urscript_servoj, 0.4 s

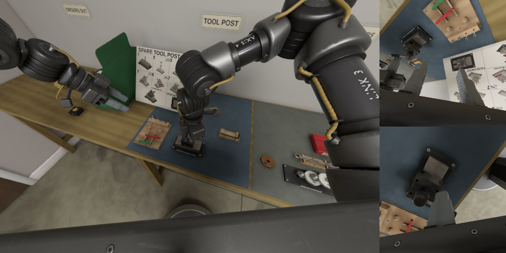R joints 113 4 -107 117 -66 13 -88, 408 -36 123, 1 0 -100, -94 -35 -1, 0. L joints 111 54 -94 117 -60 20 91, 504 210 245, 17 -55 -82, 96 29 0, 50. Torso joints 731. Base. Head -4 51. Camera 126 -6 559, 62 -5 -78, -8 -100 0
servoj([1.9651, 0.0715, -1.8716, 2.0475, -1.1550, 0.2230, -1.5368]) # right
rq_move(255) # right
servoj([1.9350, 0.9448, -1.6329, 2.0423, -1.0424, 0.3538, 1.5847]) # left
rq_move(138) # left
set_torso([0.731])
set_base([0.000, 0.000, 0.0000])
set_head([-0.0757, 0.8971])

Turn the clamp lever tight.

servoj([1.9504, -0.0396, -1.8754, 1.8485, -1.1587, 0.2780, -1.6147]) # right
servoj([1.9339, 0.9438, -1.6338, 2.0387, -1.0420, 0.3544, 1.5821]) # left
